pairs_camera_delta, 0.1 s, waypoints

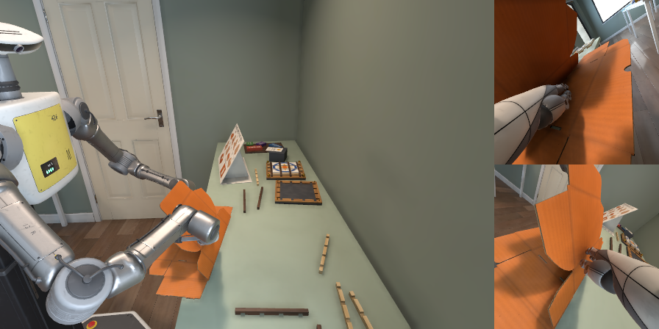R -144 338 984, 3 93 36, -7 -36 93, 38, tips 30 104 101, 27 156 103, 5 162 115, -19 156 105. L -223 323 1257, 15 97 20, -53 -10 84, 34, tips 32 -110 93, 29 -155 105, 5 -167 109, -19 -156 105. Base. Camera 1524, -2 -92 -39

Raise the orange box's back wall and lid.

R: position x=-15 y=+8 z=+4 rotation rx=-4.7 ry=+0.1 rz=+0.1 grip=-1 thumb thumb_x=+0 thumb_y=+0 thumb_z=+0 index index_x=+3 index_y=-1 index_z=+1 middle middle_x=+0 middle_y=+3 middle_z=-4 ring ring_x=-1 ring_y=+1 ring_z=+0 | L: position x=-3 y=+8 z=+4 rotation rx=+2.6 ry=-0.2 rz=+1.7 grip=+3 thumb thumb_x=-2 thumb_y=+8 thumb_z=+10 index index_x=+0 index_y=+0 index_z=-1 middle middle_x=+1 middle_y=+9 middle_z=+9 ring ring_x=+1 ring_y=+0 ring_z=+1 | base forward=+0 left=-1 turn_left=+0.0
